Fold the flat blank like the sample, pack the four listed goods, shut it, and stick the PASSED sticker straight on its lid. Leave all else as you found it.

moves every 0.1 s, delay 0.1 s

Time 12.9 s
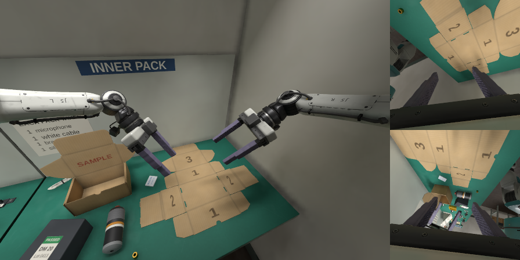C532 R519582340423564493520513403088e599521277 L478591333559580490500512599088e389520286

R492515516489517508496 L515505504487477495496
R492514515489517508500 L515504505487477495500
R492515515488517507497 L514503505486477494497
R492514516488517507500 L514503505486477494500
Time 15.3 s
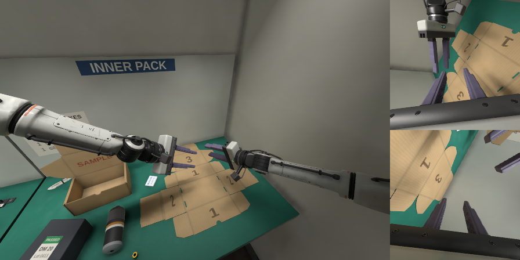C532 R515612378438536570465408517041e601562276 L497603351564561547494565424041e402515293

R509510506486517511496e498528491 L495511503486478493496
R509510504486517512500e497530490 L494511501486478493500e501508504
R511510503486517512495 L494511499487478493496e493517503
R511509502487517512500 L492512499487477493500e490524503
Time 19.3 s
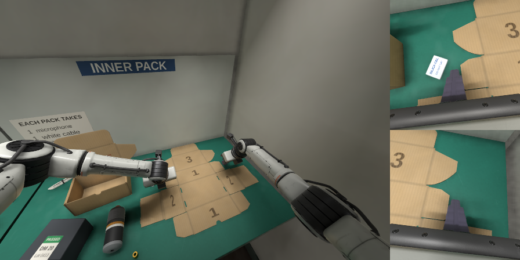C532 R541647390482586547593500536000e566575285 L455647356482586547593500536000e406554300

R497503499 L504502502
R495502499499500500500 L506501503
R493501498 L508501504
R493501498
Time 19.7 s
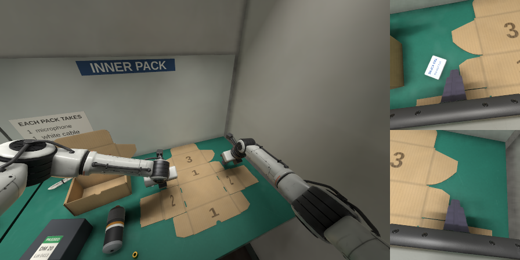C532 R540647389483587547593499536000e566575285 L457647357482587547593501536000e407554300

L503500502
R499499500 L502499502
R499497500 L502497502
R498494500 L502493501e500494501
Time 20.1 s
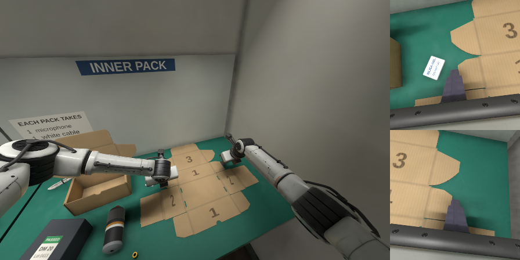C532 R539646388483587546593499536000e566576284 L457647357481587546593501536000e408554301

R497491500 L503490501e500493501
R496487499 L504487501e500492501
R494484498 L506485502
R492484497 L509483503
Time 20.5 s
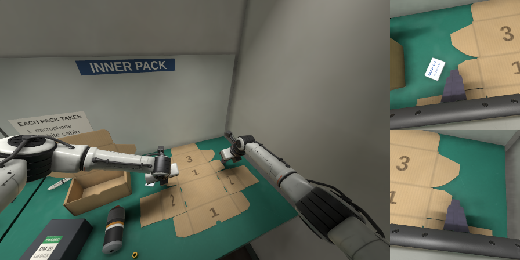C532 R539642388483587547593499536000e568576284 L457643357481587546593501536000e408552301

R489483497 L512482504
R486484495 L514483505
R483486494 L517485506
R480491493498500504500 L519490507502501495500
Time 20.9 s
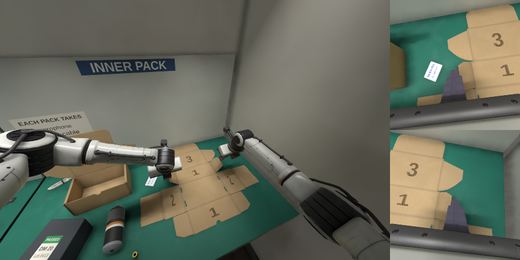C532 R534635387483587547593499536000e570575284 L462636359481587546593501536000e409549302

R478495493497500509500 L522494508503501491500
R477501492496500511500 L522500508503500490500
R478507492496500510500 L521504509504500491500e504506501
R479509493497500508500 L520508508504500492500e504505501
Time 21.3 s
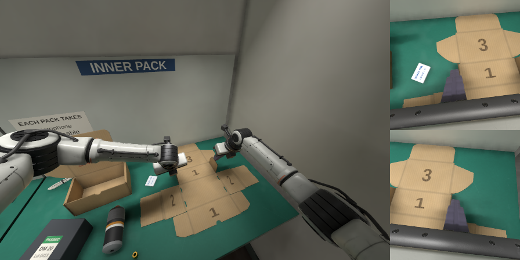C532 R524634383471586542593513535000e569577283 L472634363493586551593487535000e411550303

R481510493497500507500e496503499 L519510507503500492500
R484514494497500507500 L517514506502500493500
R486517495498500506500 L514517506502500494500
R488518495499500504500 L511518504502500496500
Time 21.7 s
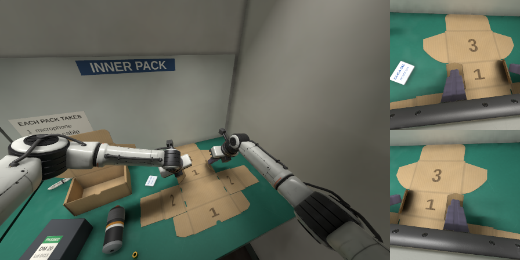C532 R518638381464584539591523535000e568578283 L479638365501584554591477535000e413553303

R492516497 L508516503
R495512498 L505512502
R497507499 L503507502
R498504499 L502504501
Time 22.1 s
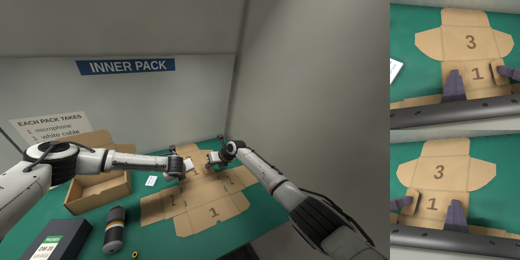C532 R514644379462584539590525534000e565581282 L482645367502584555590475535000e417558303

R500501500 L500500500
R510488504500499498500 L490488496499501502500
R523473509501500494500 L476473491497500505500
R532470512504500489500 L468471488496500510500e486474499
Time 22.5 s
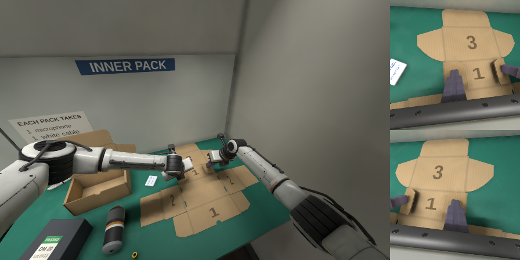C532 R519639381465585540591521535000e567579283 L477639364499585553591479535000e413554302

R533479511506500486500 L468480487494500515500
R536491508505500486500 L469491482494500514500
R540499503504500488500 L469498476496500510500
R544502497504500491500 L467503468498499506500
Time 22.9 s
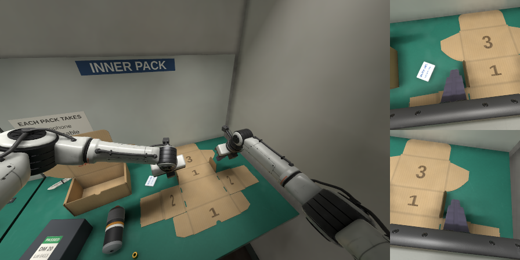C532 R535634384483587546593500536000e574576283 L463634356484587547594498535000e408548301

R549505492503500493500 L467505462e468497485
R551506491502500494500 L467507460e467499482
R551506491502500494500 L468506460e466500479
R551506491502500494500 L467507459e468501477
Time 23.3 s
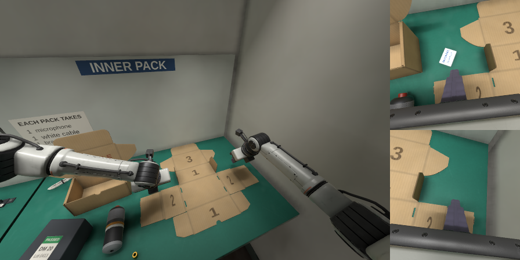C532 R557636381491586550593489535000e588580276 L449637339482586547593500536000e393548293

R551506491502500495500 L468508460
R544515490 L474515463
R534524489500500501500 L482524468
R520521491499500502500 L491521481
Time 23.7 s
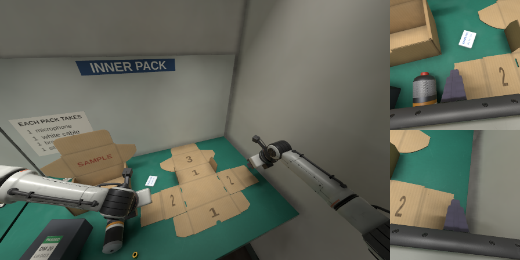C532 R575641377495586552592484535000e597581270 L438642324482586547593500536000e384549285

R507511497 L497511493
R500505500 L500506499
R499505500 L500505500
L500503501
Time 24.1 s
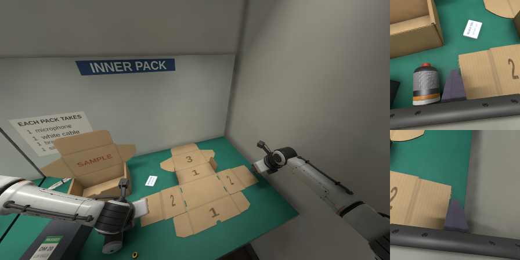C532 R579646375494586551592486536000e598583267 L437647321482586547593500536000e383553284

hold
hold
R496501499 L504500502
R494501498 L507501503
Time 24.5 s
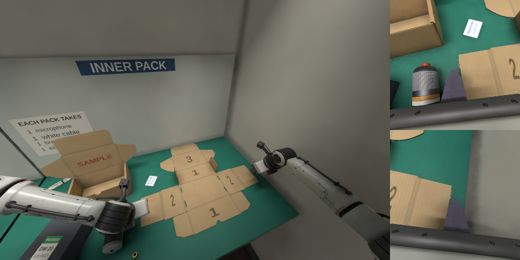C532 R579646375494586551592486535000e598583267 L437647321482587547593500536000e383553284

R496501498
L503500501
R499498500500500501500 L502498501e500497501
R499495500499500502500 L502496501e499494501
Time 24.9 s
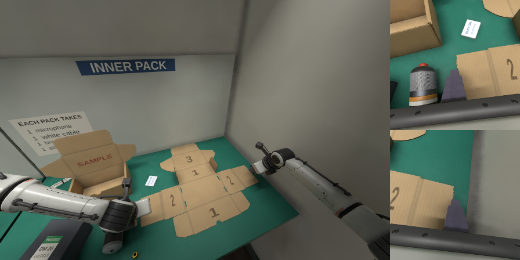C532 R577647375494586551592486535000e598584267 L438647321481587546593501536000e384554285

R498492500499500504500 L502493501501501498500
R497490499498500505500 L503490500
R496488499498499505500 L504487501501500498500
R494485499498499506500e504492503 L505484503501500498500
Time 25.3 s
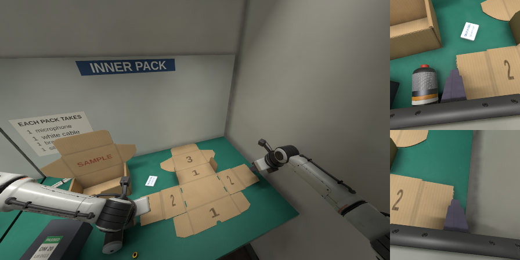C532 R577643375489586549593491535000e599583267 L438644321483587547593499536000e383552285

R492483498497500507500 L508481504501500497500
R489482496497500507500 L511480504501500497500
R485482495497499507500 L514481505501501497500
R483483494497499507500 L517481507501501496500
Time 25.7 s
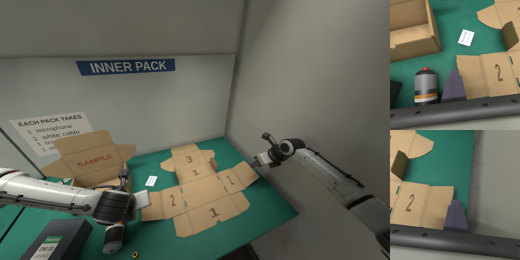C532 R574635374482587546593501536000e600579268 L441636322485587548593496536000e382549284

R480485493498500506500 L520483508502500496500
R478488492499500504500 L522487509502500496500e510493511
R476492492498499504500 L524491509502501496500
R475496491498499504500 L523493510501501497500
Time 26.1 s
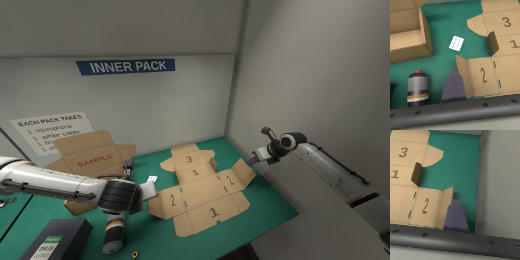C532 R565627370475586544593509536000e601578268 L451628326490586550593490536000e387545288

R475497491499500503500 L523495509501500497500
R482498493499500502500 L518497507
R505499502500500500500 L495500498500500501500
R528501511501500497500 L472501490499500502500
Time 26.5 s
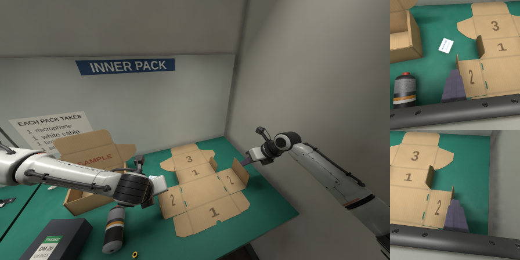C532 R558626368472586543593512536000e600580268 L457627328492586550593488536000e391546292

R536504514502500495500 L463505486499500503500e473498476
R531508509503500493500 L470508486499500503500e480498481
R513503489502500495500 L499503484499500502500
R494497468 L527497480499500502500
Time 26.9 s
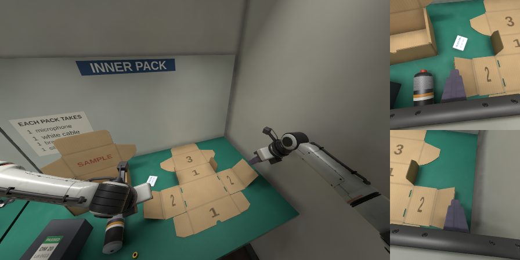C532 R571629370480587545593503536000e604579266 L446629321488586549593493536000e383546285

R488502458500500499500 L539502477
R489513457500500499500e521509470 L538512476499500503500e549516534
R489520458500500499500e518508470 L535519476499500504500e553520530
R490524460500500499500 L533523478499500503500e552525521
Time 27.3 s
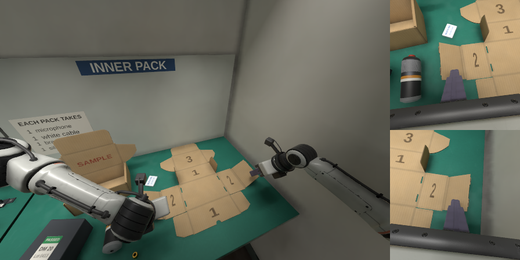C532 R567631354481587546593501536000e611582256 L460632312485586548593497536000e398550296

R489530468500500499500 L529530484499500502500e543526513
R488534477 L523533490499500501500
R492524488 L513524496
R497511496500499500500 L505511499
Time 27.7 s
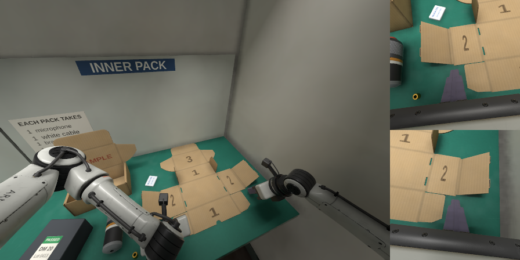C532 R562645340482587547593500535000e614587245 L472646306482586547593500536000e419563303

R500505500 L500505500
R500504501 L500504500
hold
L500501500
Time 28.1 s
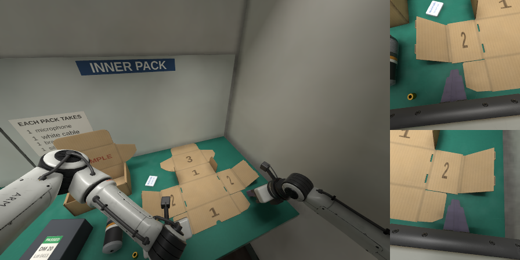C532 R562647341482587547593500536000e613588245 L473647306482587547593500536000e419564302

hold
R500500500
hold
R497500498 L503500502
R493500497 L507500503
R491500497 L509500504
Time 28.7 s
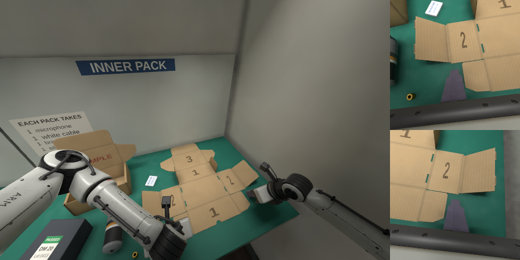C532 R560647340482587547593500536000e613588245 L474647307482587547593500536000e420564303

R492500497 L509500503
R495501498 L506500502
R498500499
R499499499 L501498500
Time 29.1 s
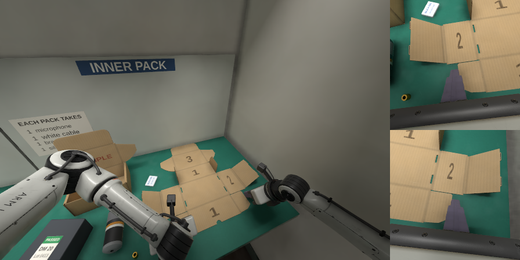C532 R558647339482587547593499536000e612589245 L476647307482587547593500536000e422565303

R499496499 L501496500
R498493499 L501493501
R497491500 L502490501
R496488499 L504487502
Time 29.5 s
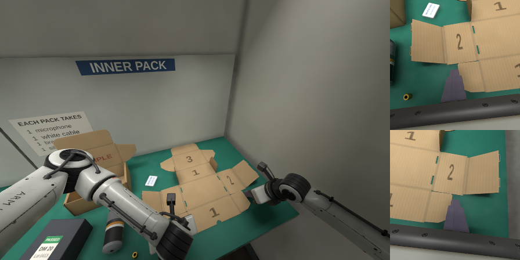C532 R558645339483587547593499536000e613589245 L476645307482587546593500536000e422564303

R494484498 L506485503e506490503
R491483497 L509483503
R489484496 L512482504
R486485496 L514484505
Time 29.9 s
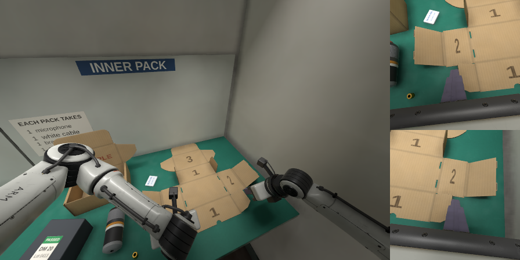C532 R556638338483587547593499536000e613587247 L478639308482587546593500536000e424560304

R483487495 L516487507
R480491493498500505500 L519491508502501495500
R478496492496500510500 L521495509504500491500
R478502492496500510500 L521501509504500490500
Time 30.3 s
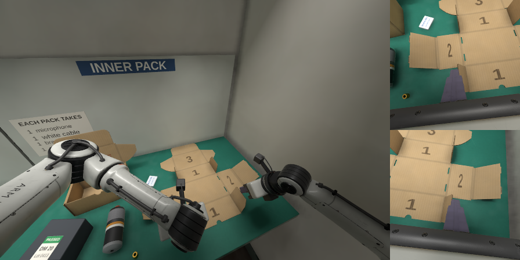C532 R548632335477586545593506536000e612587249 L487633312487586549593493536000e427559306

R478507492496500509500 L521505508503500491500e502503500
R479513493496500508500 L520508508503500492500
R482518493497500507500 L519511508503501493500
R484518494498500507500 L516515506503501493500
